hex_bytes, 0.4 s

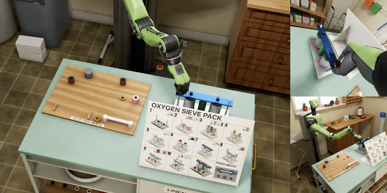R 215 1345 1143, 0 100 0, 50 0 -87, 18, tips 17 24 125, 14 69 126, 7 45 70, -10 42 62. Base. Camera 1500, 3 78 63, 100 -4 0

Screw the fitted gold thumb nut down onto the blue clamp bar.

800800800800800800E3A6FC86D8018F37A3800800800800800800800800800800
